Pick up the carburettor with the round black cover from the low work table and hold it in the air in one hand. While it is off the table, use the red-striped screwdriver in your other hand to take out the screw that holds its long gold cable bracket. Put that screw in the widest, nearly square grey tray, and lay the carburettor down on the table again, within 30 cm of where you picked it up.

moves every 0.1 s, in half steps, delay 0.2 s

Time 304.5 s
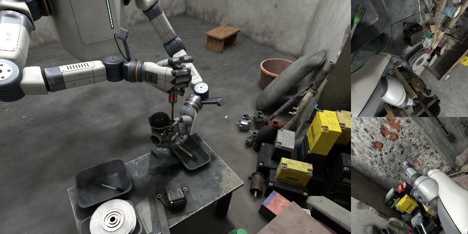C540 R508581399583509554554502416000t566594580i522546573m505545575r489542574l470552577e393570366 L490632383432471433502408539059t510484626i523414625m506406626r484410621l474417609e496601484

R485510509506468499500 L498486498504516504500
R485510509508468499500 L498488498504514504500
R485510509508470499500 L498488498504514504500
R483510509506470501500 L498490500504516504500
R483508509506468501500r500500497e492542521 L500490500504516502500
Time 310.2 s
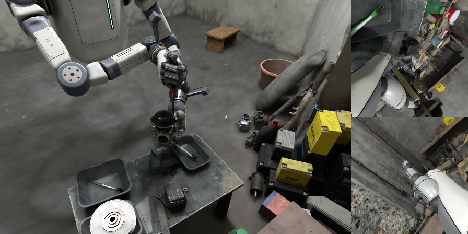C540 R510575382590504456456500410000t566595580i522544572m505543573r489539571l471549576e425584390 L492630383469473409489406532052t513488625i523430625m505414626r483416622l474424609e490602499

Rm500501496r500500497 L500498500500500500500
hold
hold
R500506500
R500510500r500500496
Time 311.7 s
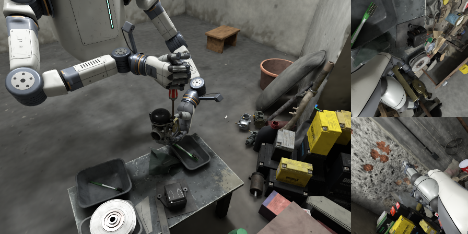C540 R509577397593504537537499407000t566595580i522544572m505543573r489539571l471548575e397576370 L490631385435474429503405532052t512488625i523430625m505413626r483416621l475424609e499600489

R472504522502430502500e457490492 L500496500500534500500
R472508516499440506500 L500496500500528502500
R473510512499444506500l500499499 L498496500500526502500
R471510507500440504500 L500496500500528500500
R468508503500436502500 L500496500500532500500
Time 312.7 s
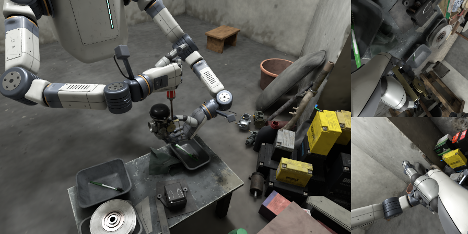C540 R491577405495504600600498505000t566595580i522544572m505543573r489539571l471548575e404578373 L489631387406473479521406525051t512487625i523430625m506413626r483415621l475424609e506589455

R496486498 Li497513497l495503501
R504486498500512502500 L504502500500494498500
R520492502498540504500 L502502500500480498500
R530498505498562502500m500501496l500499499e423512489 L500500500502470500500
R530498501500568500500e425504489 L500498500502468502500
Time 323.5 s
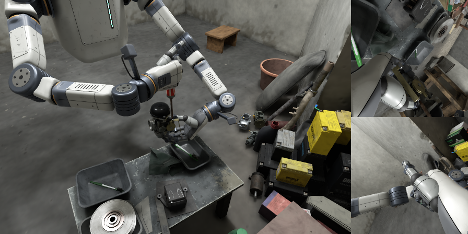C540 R490576406489505599599499511000t566594580i522543571m505542573r489538571l471546574e407577373 L489630387405474482522406525051t512488625i523430625m505414626r483416621l474426609e506588452

R534498503500564502500 L500502500502468500500
R536500499500572500500m500501496e422512491 L500500500500464502500
R533498495498568500500e439486483 L500496500500466502500
R529498493498562500500e462466477 L500498500502472500500
R523494492500554498500e483440466 L500498500500476500500
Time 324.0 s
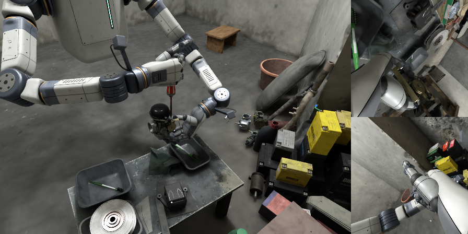C540 R498574406532505595595500468000t566595580i522543571m505542572r489538570l471545574e392579371 L489631386412473461516406529051t511488625i523431625m505414626r483416621l474425609e506595471

R519494490502546498500e508414459 L500498500500478502500t503471495i498513496l491502500
R517494485502544496500 L500498500500478502500
R522502476498556500500e535452485 L500498498500474500500
R526500474498568500500e548502506 L500498500500468500500
R525504468500576502500 L500498500500464500500
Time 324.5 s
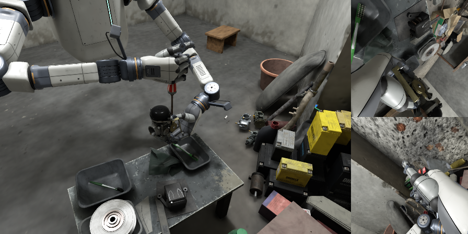C540 R505573403568504573573500432000t566595580i522543571m505542572r489538570l471545574e392564364 L490631385422473444510406531051t511488625i523431625m506414626r483416622l474426609e504597480

R519504464500580502500 L498500498500462500500
R515500463498582500500 L500498498500462500500
R511498463498584498500e588574574 L500498500500462502500
R504498460500584498500e577590599 L500498500500460502500
R496500457502584498500e573574609 L500498498500460500500e498492526
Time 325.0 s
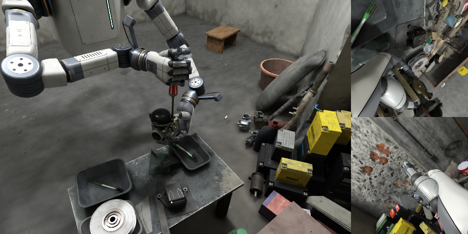C540 R512574392599505513513499401000t566595580i522543571m505542572r489538570l471545574e409570370 L491631384445474421498405532051t512488625i523431625m506414626r483416622l474426609e498599493

R495504467502564500500 L500496498498470500500
R497508486502530500500
R498506496
R500504500500502498500
hold
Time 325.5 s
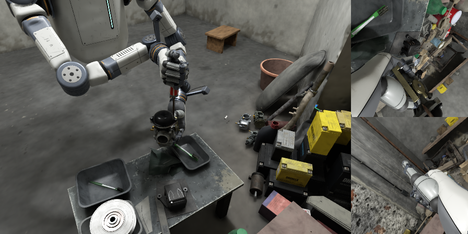C540 R511574382590505456456499410000t566595580i522543571m505542572r489538570l471545574e425584390 L492631384469474409490405531051t512488625i523431625m506414626r483416622l474426609e496598499

Lt504471494i497514496
hold
R498500500
R496504500
R498506500
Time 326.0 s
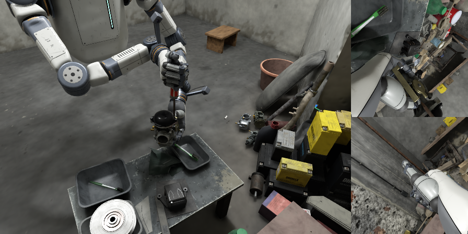C540 R511575382590504456456499410000t566595580i522543571m505542572r489538570l471545574e425585390 L492631384469474409490405531051t512488624i523431625m506414626r483417622l474426609e496598499

R500506500
R500506500 L500496500
R500506500
R503506510500478502500e471514489 L500498500500510500500
R506504525500446502500e433514462 L500498498500526500500
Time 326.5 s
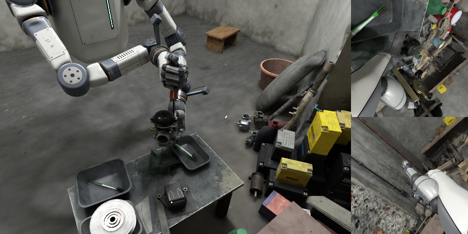C540 R511576382590504456456499410000t566595580i522543571m505542572r489538570l471545574e424585391 L492631383469474409490405531051t512488624i523431625m506414626r483417622l474426609e496598499

R503502534500426500500e411496436 L500496498500536500500
R498502542500418500500e408474424 L500494500500540502500
R490502541500418500500e408458426 L500494500500540502500
R484502541500416500500e414440430 L500494500498540502500
R479502536500418502500e427432441 L498496500500538502500
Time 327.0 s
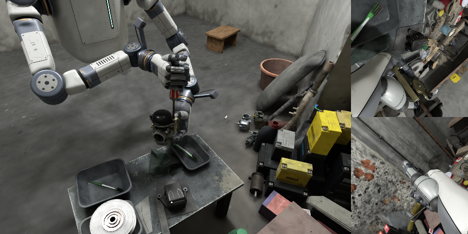C540 R512577392599505510510499400000t566595580i522543571m505542572r489538570l471545574e403582376 L491631384445474421499405532051t512488624i523431625m506414626r483416622l474426609e500598492

R475502532502420502500e442434455 L498496500500538500500
R472500526502424500500e456460476 L500496500500536500500
R472502520502434502500 L500496500500530500500
R474508516499442506500 L498498500502526500500
R473508512500442504500 L500498500500528500500
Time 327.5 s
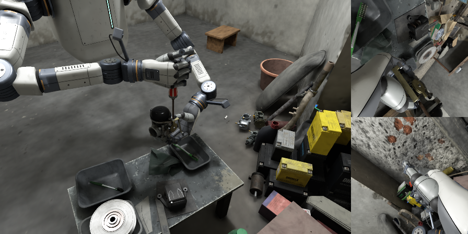C540 R506576402573503569569498427000t566595580i522543571m505542572r489538570l471545574e391570366 L490630385423473442509406532051t512488624i523431625m506414626r483416622l474426609e504597481

R469506509502438504500 L500496498500530502500
R465504507502436502500 L500496498500530502500
R464502503502430502500r500500496 L500494500500534500500
R462500499502428502500 L500494500500536500500
R474494498502452502500 L502494500500522502500
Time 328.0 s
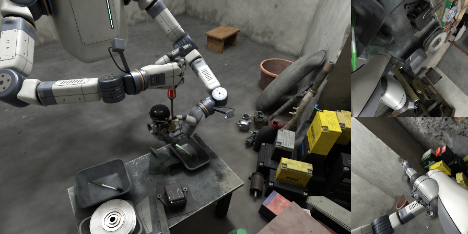C540 R495577407518505598598499482000t566594580i522543571m505542572r489538570l471546574e398579372 L489631386409474468518406528051t512488624i523430625m505414626r483416622l474426609e507591461

R488488499 L502494500500508502500
R498484500
R502482500500504504500 L502502502502498500500
R516488501500528504500 L502502502502486500500
R528496502500554502500e433512490 L502502500502474500500
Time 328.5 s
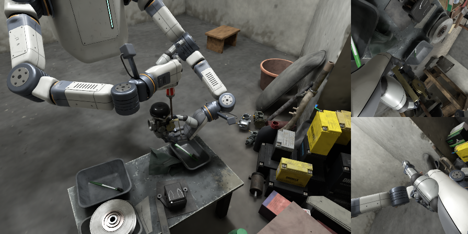C540 R490574406490505599599499510000t566594580i522543571m505542572r489538570l471546574e406576372 L489630387405473481522406526051t512488624i523431625m505414626r483416622l474426609e506588453

R532498501500568500500e423508489 L502500500502468500500
R532498497500568500500e435498490 L502498500502466500500
R533498495500568500500e455480484 L500498500500468502500
R529498491502562500500 L500498500500472502500
R523494490502556498500 L500498500500474502500
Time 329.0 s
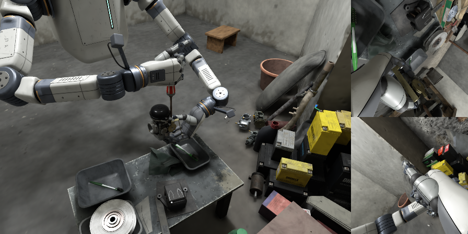C540 R499574405539505592592500461000t566594580i522543571m505542572r489538570l471545574e390577370 L489631386413474458514405529051t512488624i523431625m505414626r483416622l474426609e506595473

R521492486500552498500e527406462 L500498500500474500500
R522496476500562498500e540446483 L500498498500472500500
R525502470500574500500e554496507 L500498498500466502500e490504549
R523504468498580502500e572526523 L500498500500462502500
R519504466500580502500e583542536 L500500502500462500500
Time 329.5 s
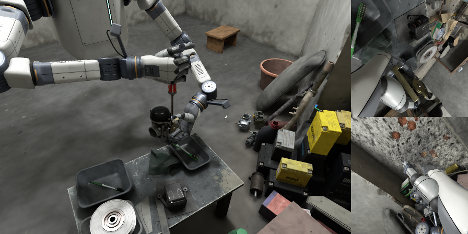C540 R507573400581503558558499418000t566595580i522543571m505542572r489538570l471545573e397563364 L490631385427474436506405532051t512488624i523431625m505414626r483416622l474426609e503597486

R513500463500582500500e590552552 L500498500500462500500
R510498461500584500500e586576576 L500498498500460500500
R501496462500582500500e573592599 L500498498500460500500
R495500461500582500500e568580611 L500498498500462500500
R494506473500556500500e547542577 L502494500498474502500t503472495m500517496r508507499l491501500
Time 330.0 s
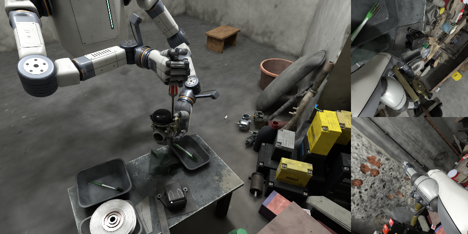C540 R512573389600504495495499400000t566595580i522543571m505542572r489538570l471545573e415574374 L491631384452474416495405532051t512488624i523431625m505414626r483416622l474426609e499598496

R497510490502524500500 L500494500498490502500
R498506496
hold
L500498498
hold
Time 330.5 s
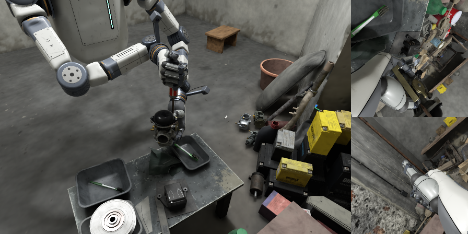C540 R510575382590505456456499410000t566595580i522543571m505542572r489538570l471545573e424585390 L492631384469474409490405531051t512488624i523431625m506414625r483416622l474426609e500597499

hold
R502504500
R504508498
R504508500
R502506500
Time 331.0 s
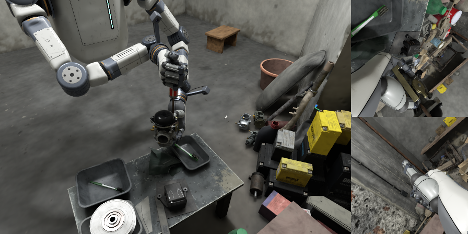C540 R511575381590505456456499410000t566595580i522543571m505542572r489538570l471545573e424585390 L492631383469474409490405531051t512488624i523431625m506414625r483416622l474426609e500597498

R500506500
R500506502500494500500 L500498500500502500500
R503504516500466500500 L500498500500516500500
R505504531500436500500e431490438 L500496500500532500500
R503502538500422500500e416474424 L498494498498538502500
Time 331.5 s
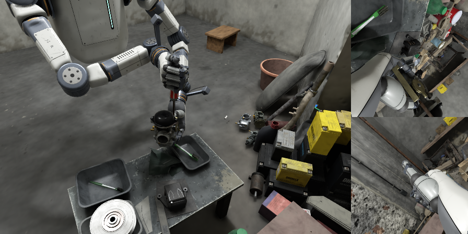C540 R511577382592505461461499408000t566595580i522543571m505542572r489538570l471545573e421586388 L492631384467474409490405530051t512488624i523431625m505414625r483416622l474426609e499597498

R496502542500418500500e412462426 L500494498498540502500
R488502543500418500500e412452432 L500494500500540500500
R484502539500418500500 L498494500500538500500
R479502536500418500500e430442454 L498496500500538502500
R473500532502420500500e447450467 L498496500500538502500
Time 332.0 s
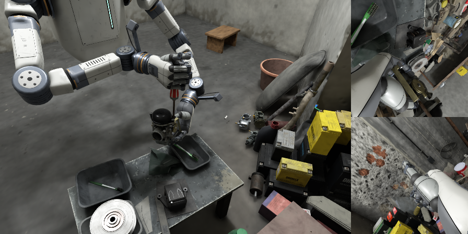C540 R511577396595505530530499405000t566595580i522543571m505542572r489538570l471545574e399575370 L490631385437474427501405532051t512488624i523431625m505414625r483416622l474426609e502597489

R472500526502430500500e459486490 L500496500500534500500
R474504518502442502500 L500498500500528500500
R477508514500448504500 L500498500502524500500
R473508512500444504500 L498498500502526500500
R469504509502440502500 L500496500500530500500
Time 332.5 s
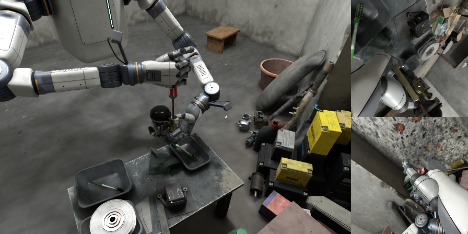C540 R504576404558504581581499442000t566595580i522543571m505542572r489538570l471545574e389577370 L489631386418473450512406531051t512488624i523430625m505414625r483416622l474426609e506595476

R465502507502434502500i501501496 L500494500500532502500
R462502503502428502500 L500494500500534502500
R464500499502432502500 L500494500500532500500
R476494498502458502500 L502494500500520500500
R490486499i500501496
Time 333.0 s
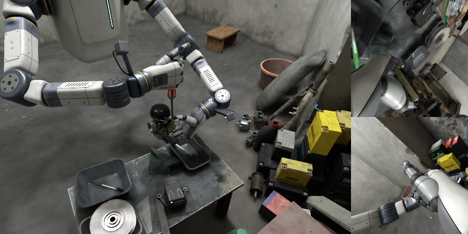C540 R494577407509505599600499491000t567594580i522543571m505542572r489538570l471546574e400580373 L489631387408473473519406526051t512487624i523430625m505413625r483416622l474426609e507591461

R498484502
R506484503500508502500 L502502502502496500500
R520490502500536502500e455504488 L502502500502482500500
R534496501500562502500 L502502500502470500500
R536498499500570502500 L502500502500466500500
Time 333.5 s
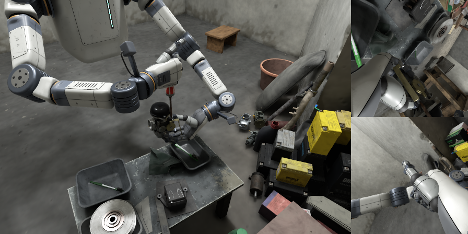C540 R491574407495505600600499505000t566594580i522543571m505542572r489537570l471545574e402578372 L489630387406474479521405525051t512487624i523430625m505414625r483416622l474426609e507590458

R535498495500570500500e443490487 L502498500500466502500
R531496493500564500500e462464475 L500498500500470502500
R525494490500554498500 L500498498500474502500
R521492490500548496500e510406457 L500498500500478500500
R519494486500548498500e529400462 L498498500500478500500
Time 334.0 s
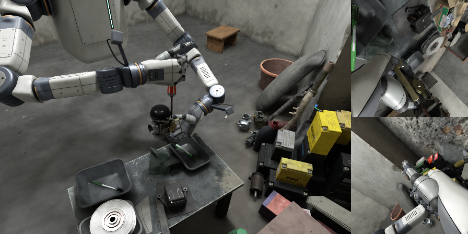C540 R502574405548506588588500452000t566594580i522543571m505542572r489537570l471545574e390577370 L489631386415474454513406530051t512487624i523430625m505414625r483416622l474426609e506595474

R520500476500560500500e541446486 L500498500500472502500
R525502470500572500500m500501496e556496507 L500498498500466502500
R523504466500578502500 L500498498500464500500
R519504464500582502500 L500498500500462500500
R514500461498584500500e587562556 L500498500500460500500
